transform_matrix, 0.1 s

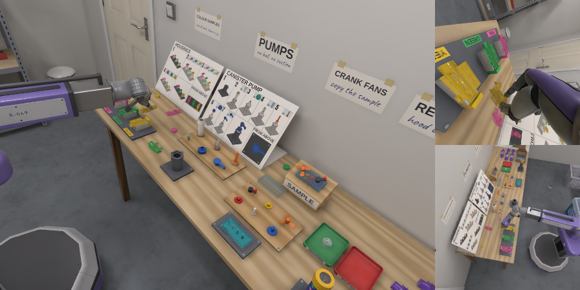R 715 -165 95, 54 -16 -83, 32 95 3, 0, tips 15 37 122, 16 63 122, 7 33 73, -8 29 67, -17 31 59. Base. Camera -48 -940 745, 69 35 -63, 52 -85 10
matrix: -0.779 0.316 0.542 0.715 0.276 0.948 -0.156 -0.165 -0.564 0.028 -0.826 0.095; gripper: 0.000; thumb: 0.015 0.037 0.122; index: 0.016 0.063 0.122; middle: 0.007 0.033 0.073; ring: -0.008 0.029 0.067; little: -0.017 0.031 0.059
base: 0.000 0.000 0.000

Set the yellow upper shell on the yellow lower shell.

matrix: -0.778 0.315 0.543 0.712 0.274 0.949 -0.157 -0.165 -0.565 0.027 -0.825 0.097; thumb: 0.016 0.044 0.120; index: 0.016 0.058 0.121; middle: 0.007 0.033 0.074; ring: -0.008 0.029 0.066; little: -0.016 0.031 0.060
base: -0.026 0.008 0.000
